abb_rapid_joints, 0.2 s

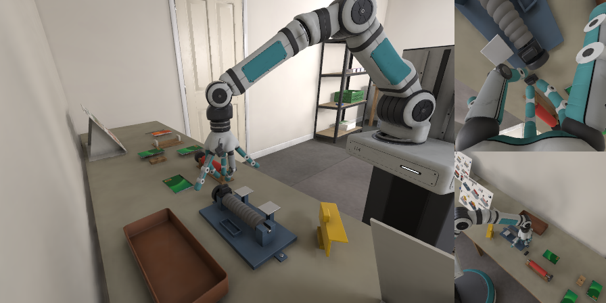R joints 7 36 86 0 58 63, 661 -75 105, 0 0 -100, 33 -94 0, 24, tips 0 -20 147, 111 -36 131, 12 16 146, -12 16 146, -110 -35 132. Torso joints 606. Base. Camera 794 523 421, -23 -90 -36, -96 26 -6
MoveAbsJ [7.2,35.9,85.7,-0.1,58.3,63.5], vmax, fine, tool0;
g_MoveTo 24.1;
Set_thumb [0.0,-20.2,146.6];
Set_index [111.1,-35.7,131.0];
Set_middle [12.1,16.2,146.3];
Set_ring [-11.6,16.1,146.4];
Set_little [-110.1,-35.4,131.8];
Set_torso [606.3];
Set_base [0.0,0.0,0.0];

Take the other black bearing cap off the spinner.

MoveAbsJ [4.0,36.5,84.1,-0.2,59.3,66.1], vmax, fine, tool0;
Set_index [113.0,-36.5,128.8];
Set_middle [11.5,16.6,146.4];
Set_ring [-11.4,16.7,146.4];
Set_little [-114.2,-37.5,127.7];
Set_base [-0.1,0.1,0.0];
